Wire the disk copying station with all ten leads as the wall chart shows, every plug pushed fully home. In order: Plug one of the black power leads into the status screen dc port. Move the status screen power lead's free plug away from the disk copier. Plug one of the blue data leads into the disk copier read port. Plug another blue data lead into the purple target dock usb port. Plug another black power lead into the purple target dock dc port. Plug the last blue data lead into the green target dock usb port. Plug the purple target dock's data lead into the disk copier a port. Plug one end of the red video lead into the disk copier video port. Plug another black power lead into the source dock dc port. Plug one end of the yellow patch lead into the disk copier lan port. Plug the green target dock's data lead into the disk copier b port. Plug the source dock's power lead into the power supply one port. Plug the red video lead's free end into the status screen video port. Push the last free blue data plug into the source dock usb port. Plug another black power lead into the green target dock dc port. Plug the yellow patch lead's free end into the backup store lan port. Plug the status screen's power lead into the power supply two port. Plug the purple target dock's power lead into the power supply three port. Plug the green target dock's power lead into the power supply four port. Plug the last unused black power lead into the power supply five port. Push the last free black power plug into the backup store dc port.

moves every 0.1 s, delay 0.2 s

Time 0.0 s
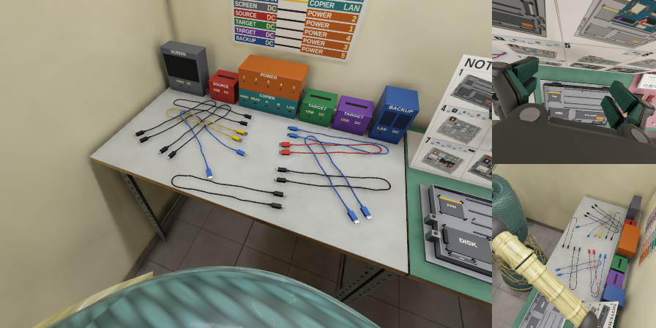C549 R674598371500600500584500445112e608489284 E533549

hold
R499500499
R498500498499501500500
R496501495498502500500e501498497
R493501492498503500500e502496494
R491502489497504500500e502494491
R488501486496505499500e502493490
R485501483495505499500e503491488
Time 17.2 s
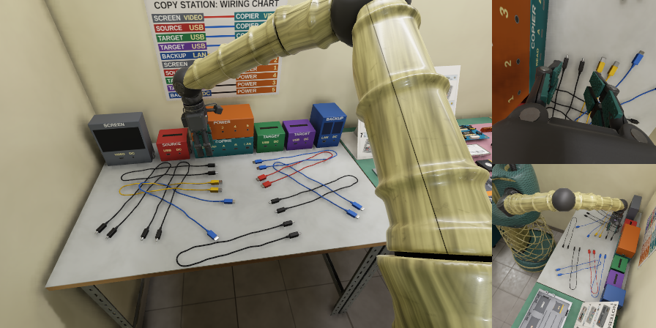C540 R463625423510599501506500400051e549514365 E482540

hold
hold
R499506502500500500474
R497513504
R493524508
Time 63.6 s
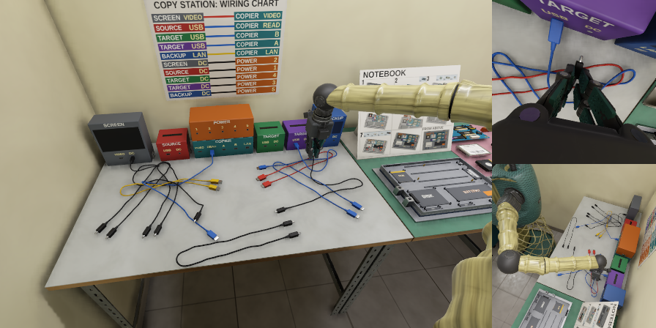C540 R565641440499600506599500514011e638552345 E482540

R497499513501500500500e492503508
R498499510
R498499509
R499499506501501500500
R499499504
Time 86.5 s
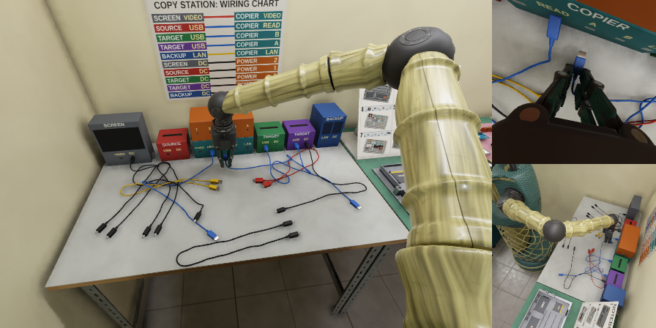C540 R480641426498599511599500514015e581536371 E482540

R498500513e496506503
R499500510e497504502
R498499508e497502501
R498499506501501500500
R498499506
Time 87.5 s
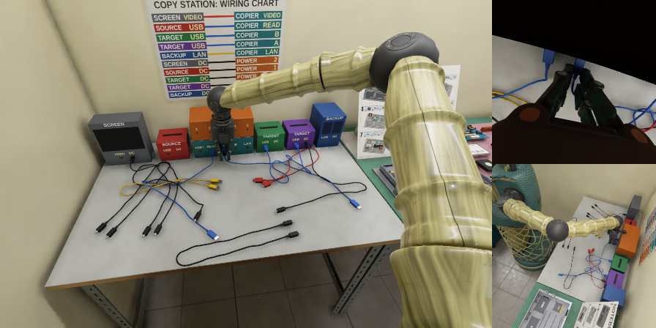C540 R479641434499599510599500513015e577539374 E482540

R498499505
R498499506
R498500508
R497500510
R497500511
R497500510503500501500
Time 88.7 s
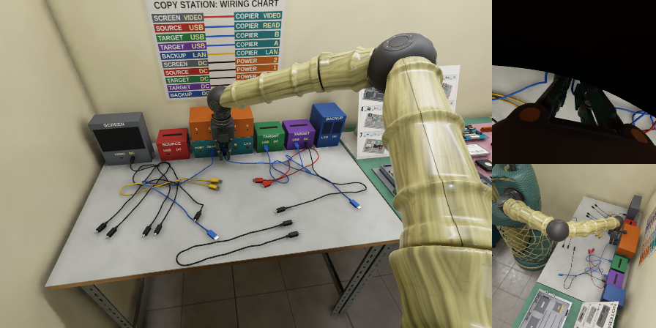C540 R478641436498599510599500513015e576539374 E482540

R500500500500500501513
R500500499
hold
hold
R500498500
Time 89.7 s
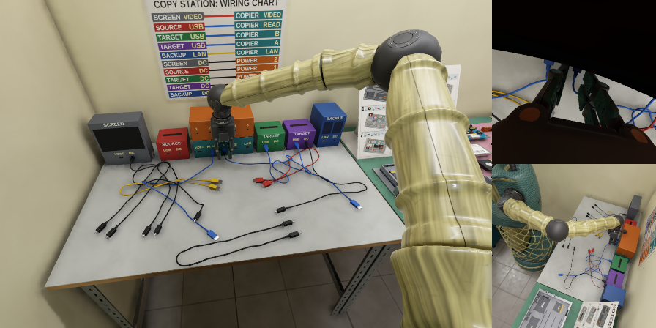C540 R479638434498599511599501513028e578537373 E482540

R508473483500490500524e518489491
R512483487499484499500e520496492
R515493491499479499500e522502494
R518498492499472500500e526507494
R522499491500467500500e530510493
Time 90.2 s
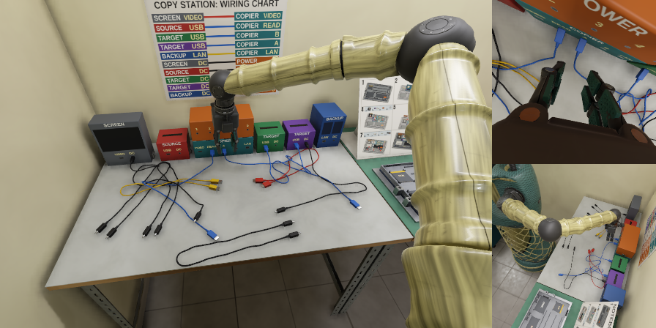C540 R482625427497599511596500528052e587532368 E482540

R526500489500461500500e535514491
R529499489500456500500e536515490
R530500489499454499500e535516489
R531500488499454499500e532516489
R529500488500455500500e530514488
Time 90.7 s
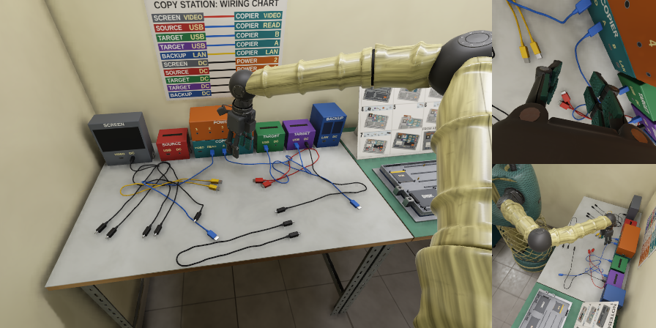C540 R495625422491599507559500581052e604537364 E482540

R527499490500458500500e527511488
R524499490500463500500e520511491
R520499492500468499500e517509492
R516500494500475499500
R512500495499481500500
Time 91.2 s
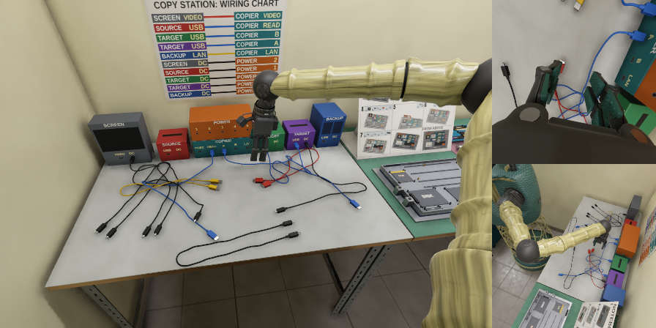C540 R510625416489599499485500599052e619545358 E482540

R508500496499487500500
R505500498500492500500
hold
R500499499500499499500
hold
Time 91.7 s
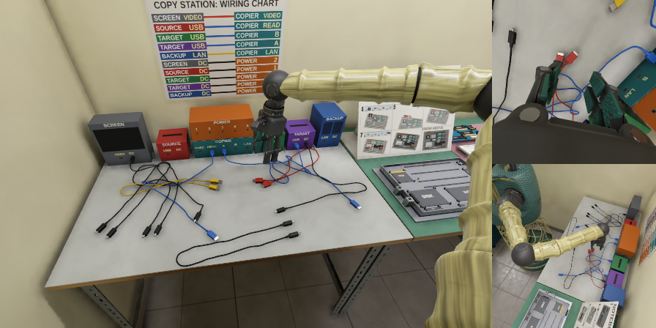C540 R517625414490599495454500589052e624547355 E482540

R499500500500500500500
R499501499500501501474
R497504498498505503500
R494510495497510507500
R488521492495519515500
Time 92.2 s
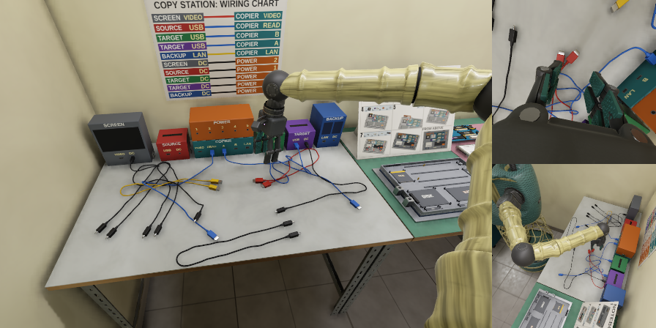C540 R517625414490599495453500588046e624547355 E482540

R483529489494526522500e526532488
R483532489495526523500
R486530490497523520500
R491526493499515513500
R496521496500507507500
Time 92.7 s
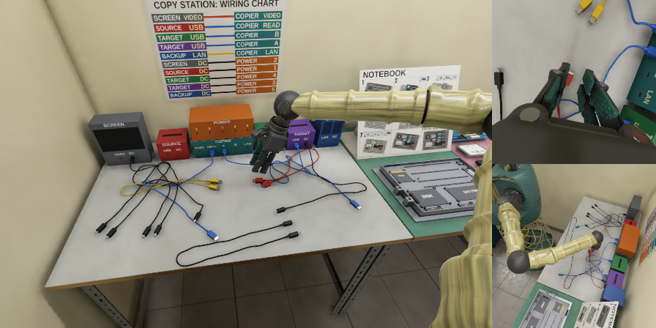C540 R510636410462592495486500599026e632558351 E482540

R499514499
R500509500500501501489
hold
R499502499
hold
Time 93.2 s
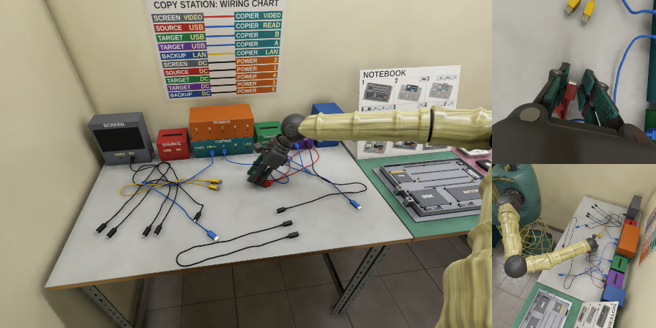C540 R508646408450587500501500600025e636563349 E482540

R499501500
R498498500
R498493500
R499485500e502499498
R500479500
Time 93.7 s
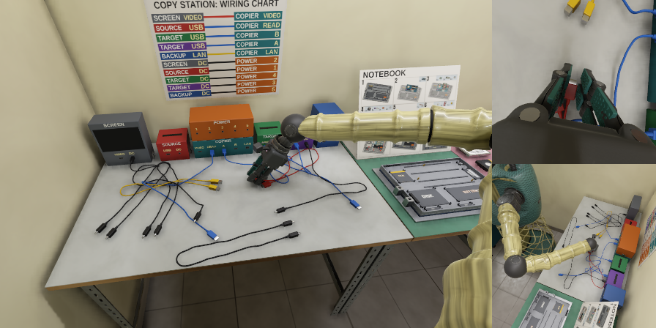C540 R508646408450587500501500600019e637563348 E482540

R501481500
R500487500
hold
hold
R500500499
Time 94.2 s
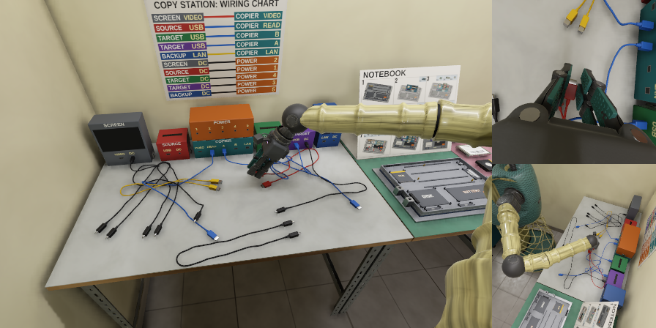C540 R508638408450587501501500600019e638561347 E482540

hold
R499499500
R495500500
R491500499
R486500498500504500500
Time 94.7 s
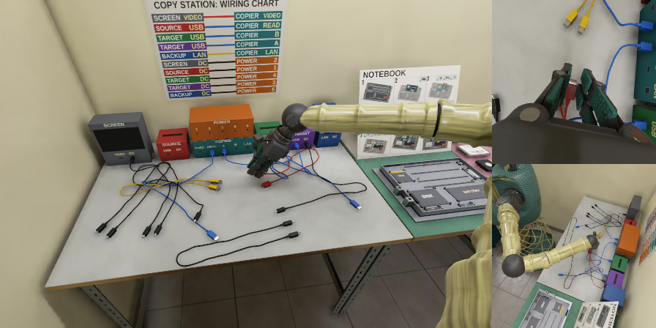C540 R508638408450587500501500600019e638561347 E482540

R482500498500508500500
R480501499500514500500
R478500499501520500500e488490508
R479500499501525500500
R481500499500527500500
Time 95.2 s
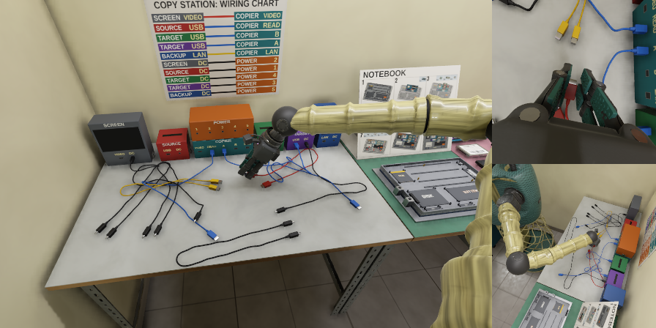C540 R499638408451587508516500599019e633558351 E482540

R483500499500528500500e485491510
R487500499500529500500e484499511
R491501500500530500500e484497511
R491500500500532501500e477497514
R490501499500534500500e472496517
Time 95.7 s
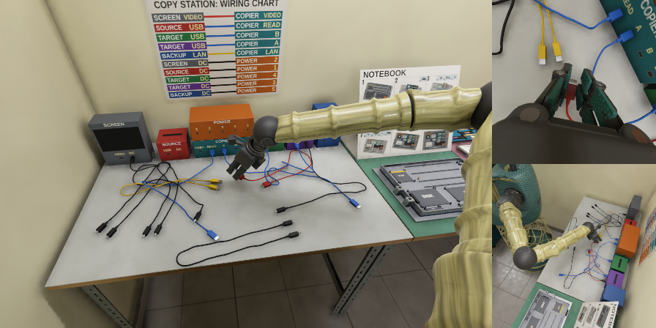C540 R491639407461587531562500578019e625553356 E482540

R491502500500535500500e466497519
R492503500500532500500e467497518
R493505499500526500500e468500516
R495507499500519499500
R497509499500514499500
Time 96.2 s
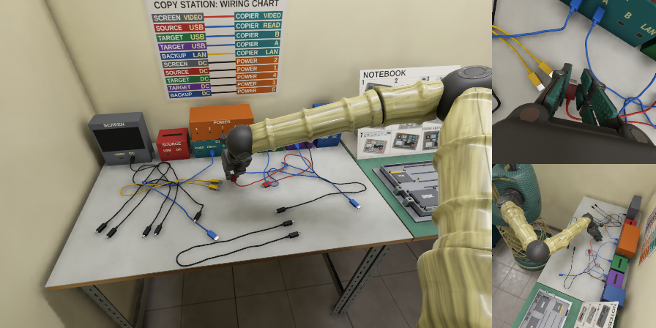C540 R486640407484586548595501531019e610552365 E482540

R498511499500507500500
R499512500500503500500
R499509500
R499505500
hold
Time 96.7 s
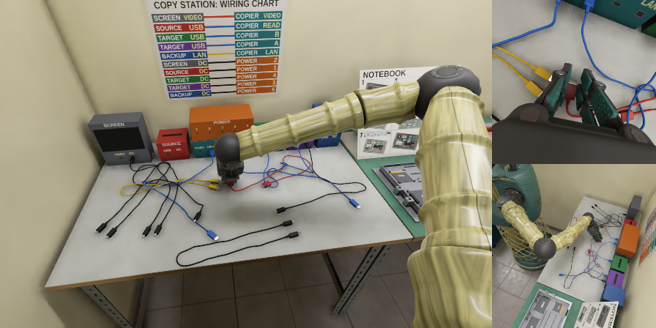C540 R485645407493587550599500514019e601553369 E482540

R501500499
hold
R500500500
hold
R499500500500500500513
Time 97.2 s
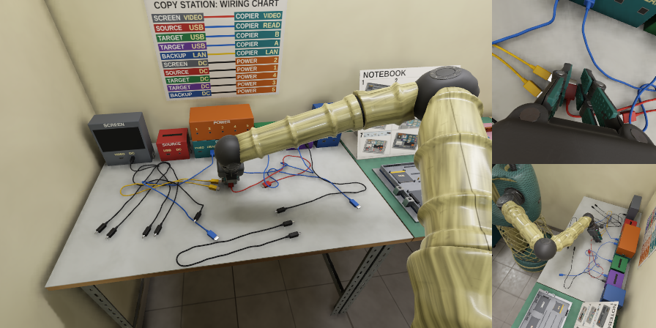C540 R485646407493587550599500514019e601553369 E482540

hold
hold
hold
R500497499
R500492499
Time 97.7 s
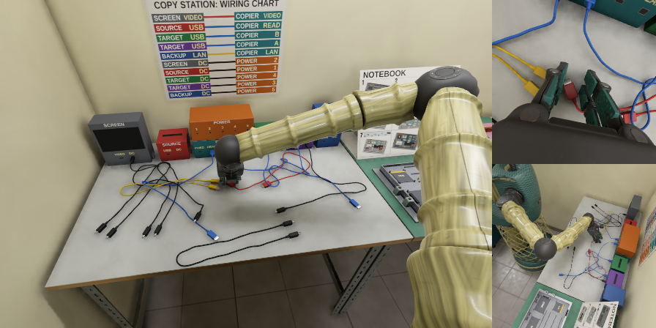C540 R485646407493587550599500514032e601553369 E482540

R500482500
R500469500e507488494
R500461498496500500520e506485493
R501461495490500498500e505481493
R501468492483500497500e501482495
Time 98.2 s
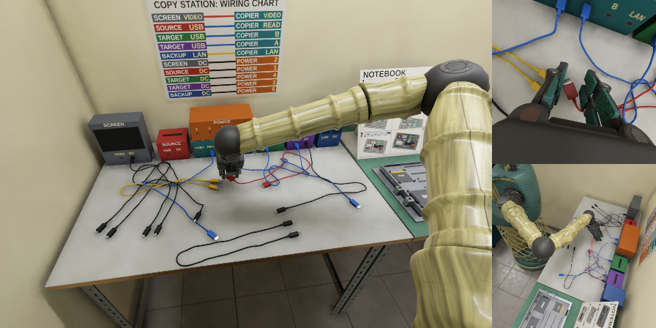C540 R485637407493587549599500514032e603550368 E482540

R500480488478500497500e496492499
R501490488477500497500
R501496490481500497500
R500499493487500498500
hold
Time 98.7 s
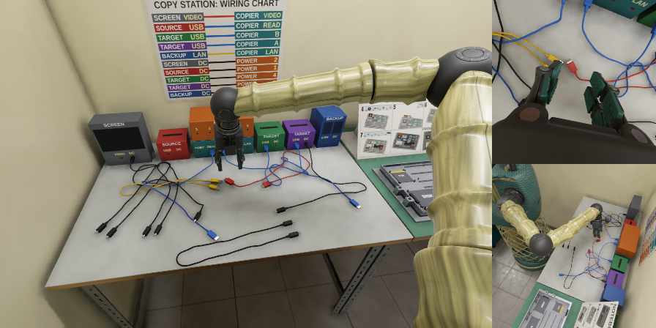C540 R486624402497598518599500514052e603543366 E482540

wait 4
R500500500
hold
hold
R500504500500496500497
R501508501500490500500
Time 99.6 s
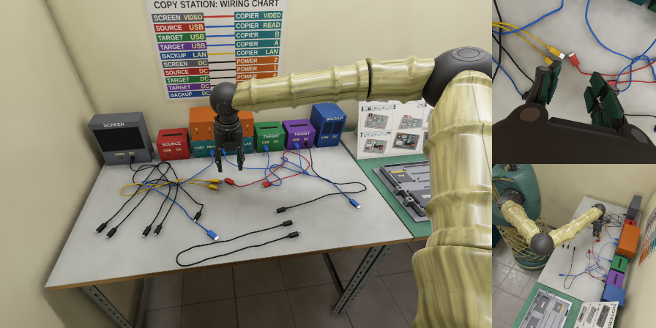C540 R486625401498599510599500514052e602544367 E482540

R504516501500480500500e508513500
R506523502500472500500e508519501
R507529502500466500500e511520500
R506530502500465500500e510519500
R505528501500471500500e505517501
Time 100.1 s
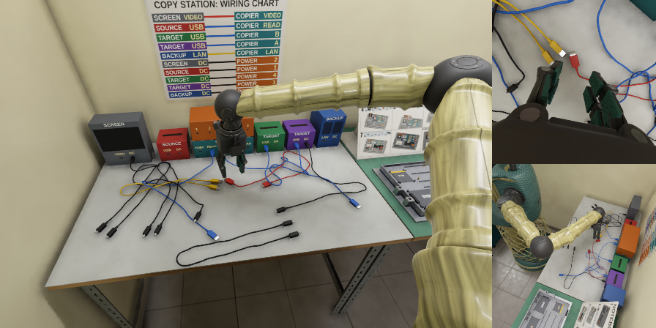C540 R488631402496599510592500540049e604548367 E482540

R504525500500479500500e503513501
R502520500500489500500e502509501
R501516500500496500500e499508502
R500510500e498507502
R499507500e499504501
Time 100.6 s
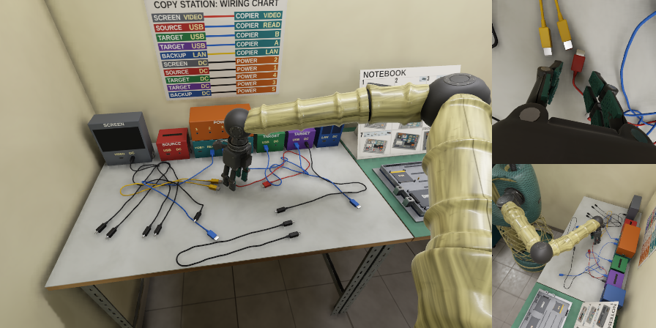C540 R490645402492599506564500577049e607556367 E482540

hold
hold
hold
R500501500501500500490
R500501500501500500490
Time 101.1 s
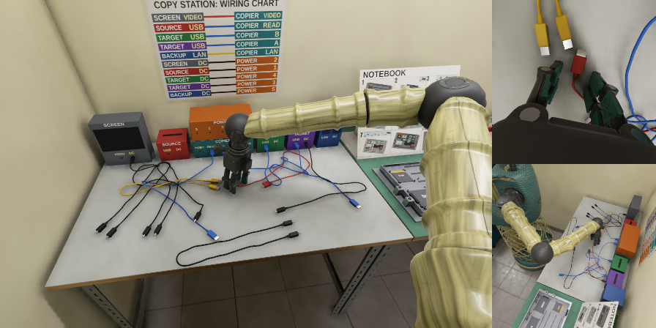C540 R490648403492599506564500577049e607558368 E482540

R500502500500500500466
hold
R500502500
hold
hold
hold
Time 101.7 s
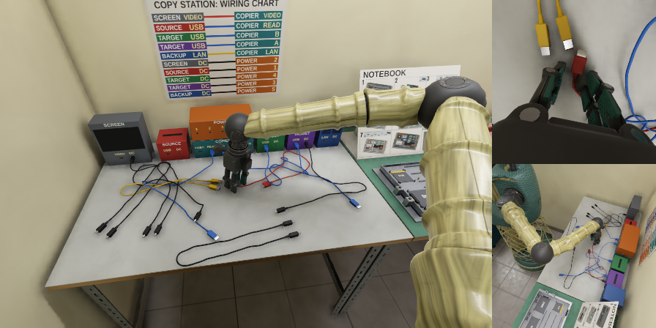C540 R490648402492599506564500577039e607558368 E482540

hold
hold
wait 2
R500499500
R500494500
R498485501500502500500
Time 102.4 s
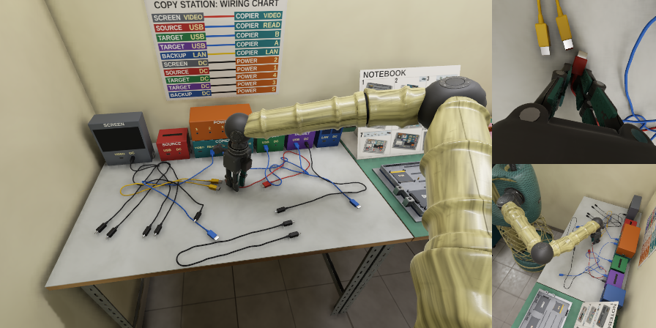C540 R490648402492599506563500577019e607558368 E482540

R494476502500504500500
R488475505500506500500e492489502
R483481508500510500500e484493506
R477490512500514500500e477494509
R471495516500518500500e468495512
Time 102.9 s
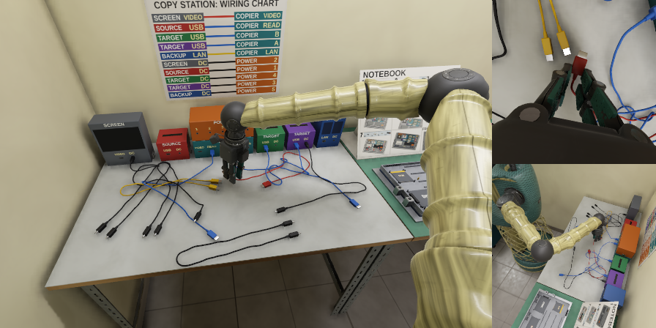C540 R487639404492599507569500573019e605554368 E482540

R466499517500521500500e463496513
R463500518501523500500e460497513
R464503518501522500500e459499512
R466505517501521500500e459501511
R471507515500519500500
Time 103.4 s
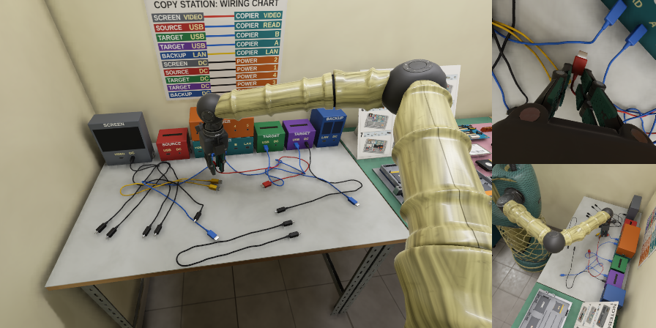C540 R471637413496600509590500543019e588551374 E482540

R475506512501515501500
R482506509501511501500
R488504505501507500500
R493503503500504500500
hold
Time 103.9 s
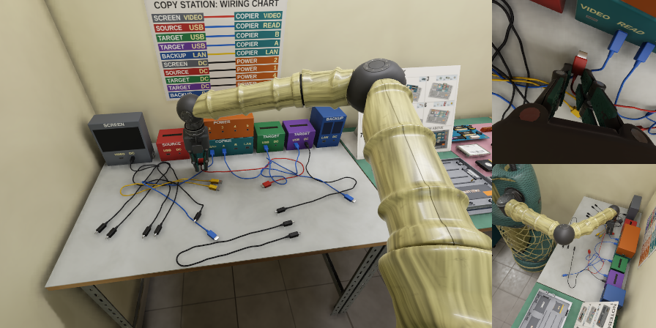C540 R457641420498600510599500516019e570552378 E482540

hold
hold
R501499500
hold
R501499500
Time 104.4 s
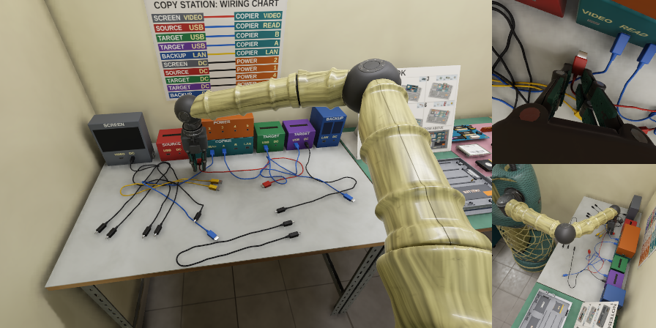C540 R456642420499600510599500514019e568552378 E482540

R501499499
hold
hold
hold
R499500504500500500490
R498500508e498504501
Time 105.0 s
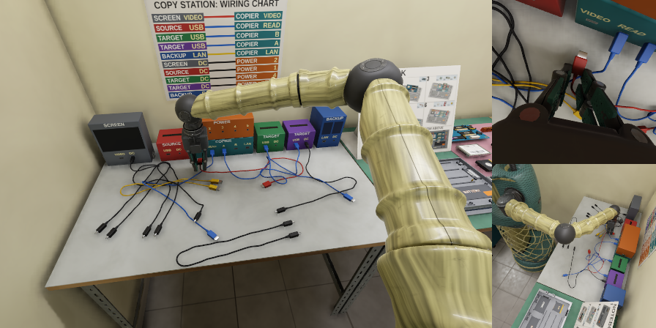C540 R457641420499600510599500514019e568552378 E482540

R497500514e494506502
R497500519501500500500e493506502
R497499518
R497499514
R498499510501500500500
